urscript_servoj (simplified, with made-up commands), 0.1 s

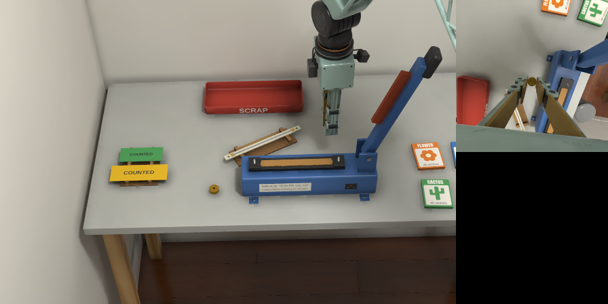R joints 62 43 106 0 31 -67, 380 -666 114, -1 1 -100, -8 100 1, 25. Torso joints 165. Base. Camera 553 740 1486, 5 -69 -72, -100 -1 -5
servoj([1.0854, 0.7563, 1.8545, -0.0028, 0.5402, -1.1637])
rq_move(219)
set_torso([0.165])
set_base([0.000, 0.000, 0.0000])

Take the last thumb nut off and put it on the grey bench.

servoj([1.0873, 0.7820, 1.8441, -0.0122, 0.5157, -0.8522])
rq_move(223)
